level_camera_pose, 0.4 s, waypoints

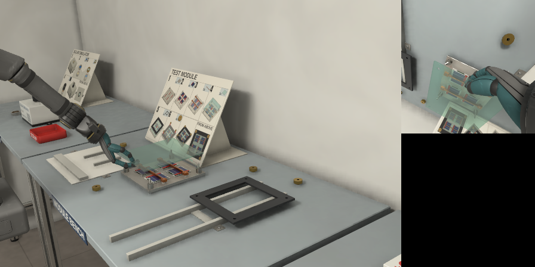R -233 468 1323, 98 16 14, -16 99 -3, 0, tips 18 59 90, 18 68 106, 3 68 106. Base. Camera 565, -2 30 95, 100 8 0
R442617581598516514484599497000t500500500i500500500m500500500 B500500500

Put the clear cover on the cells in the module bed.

R442621581597517516483599496000t500509490i500492499m500493499 B500501500
